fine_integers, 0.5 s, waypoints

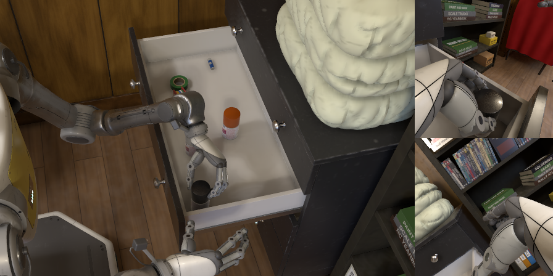R 506 -198 294, 56 77 -29, 82 -55 13, 104, tips 9 -10 133, 25 112 135, 7 113 135, -11 113 131. L 535 23 108, -41 -54 -73, -80 60 0, 44, tips 13 -19 134, 25 -79 135, 6 -80 135, -11 -73 131. Camera 310 -728 1335, 18 59 -79, 97 -25 3
50605,-19803,29397,-18914,-11302,-15080,10370,876,-994,13308,2490,11223,13493,653,11267,13535,-1138,11306,13135,53471,2328,10763,10865,-21822,4273,4434,1342,-1911,13391,2509,-7928,13527,640,-8002,13516,-1105,-7305,13130

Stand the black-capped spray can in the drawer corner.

50604,-19798,29400,-18912,-11315,-15089,10370,877,-993,13308,2491,11221,13493,655,11266,13535,-1140,11305,13136,53087,1900,8989,10865,-21816,4270,2938,1446,-3976,12980,2388,-6667,13252,627,-7246,13331,-1106,-7288,13130
